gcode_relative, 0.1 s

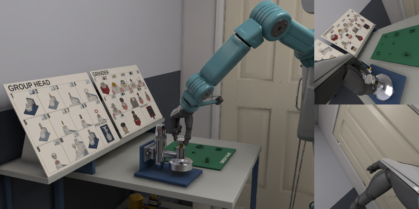R 311 -464 362, 94 33 -1, 32 -89 32, 96, tips 15 -12 123, 21 106 124, 4 106 125. L 377 580 141, 1 0 -100, -96 28 -1, 25, tips 15 -19 125, 15 -75 125, 6 -43 74. Base. Camera -304 1555 485, 62 -76 -19, -78 -63 1

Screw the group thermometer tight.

T2 G91 G1 X-0.1 Y0.6 Z0.2 A0.1 B0.4 C11.4 S25.4
